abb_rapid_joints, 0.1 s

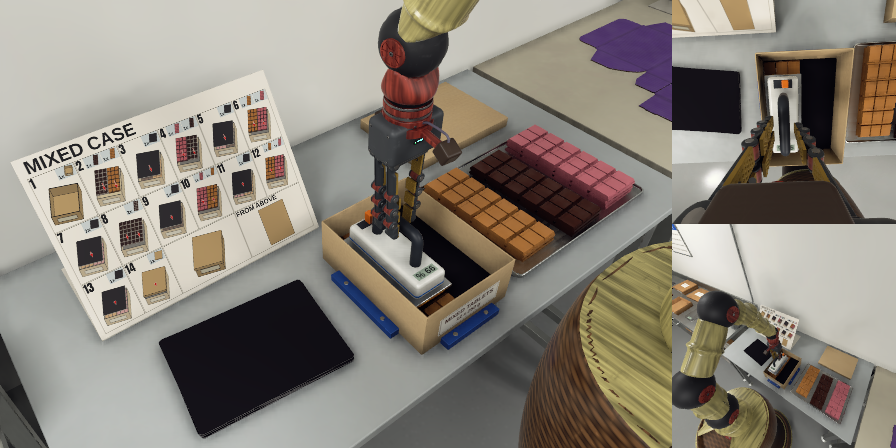R joints -10 5 41 106 0 28 10, 463 80 173, 0 0 -100, 0 -100 0, 32. Torso joints 367. Base. Camera -6 545 778, 58 -43 -69, -60 -80 -1
MoveAbsJ [-10.3,4.7,41.2,106.3,0.1,27.7,10.4], vmax, fine, tool0;
g_MoveTo 32.3;
Set_torso [367.2];
Set_base [0.0,0.0,0.0];

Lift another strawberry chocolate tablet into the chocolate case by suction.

MoveAbsJ [-10.3,4.9,41.1,106.1,0.2,28.1,10.2], vmax, fine, tool0;
